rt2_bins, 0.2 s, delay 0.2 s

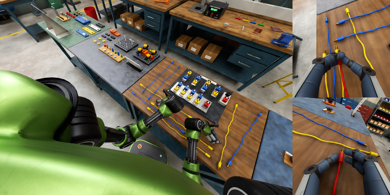R 354 -371 23, -24 -87 -44, -93 7 37, 14, tips 0 -16 145, 12 15 146, -12 15 146. L 457 71 64, 15 61 -78, 80 -54 -27, 0, tips 0 8 143, 12 1 143, -12 -14 146. Base. Head 22 59. Camera 95 24 719, 47 19 -86, 37 -93 0

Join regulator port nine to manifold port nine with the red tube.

0 128 128 127 128 128 128 223 128 128 128 128 128 128 128 128 128 128 128 128 128 128 128 255 128 128 128 128 128 128 128 128 128 128 128 128 128 128
